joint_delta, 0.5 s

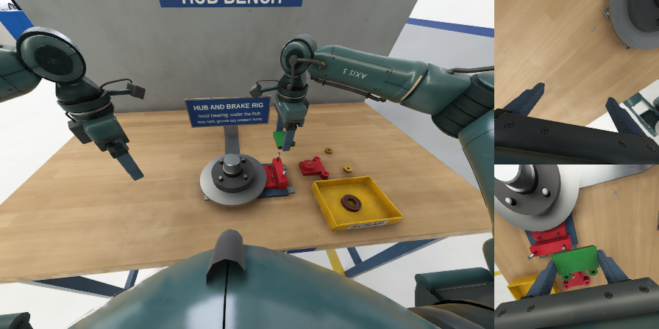R joints 97 35 -87 92 -85 96 -33, 491 -146 119, 1 0 -100, 100 2 1, 70. L joints 102 57 -87 112 101 -100 2, 410 245 142, 0 0 -100, -81 -58 0, 110. Torso joints 344. Base. Head -5 46. Camera 110 -7 413, 69 -6 -72, -9 -100 0

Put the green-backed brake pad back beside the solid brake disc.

R492456493613506474655489 L501499501499501499500500 T499 B500500500
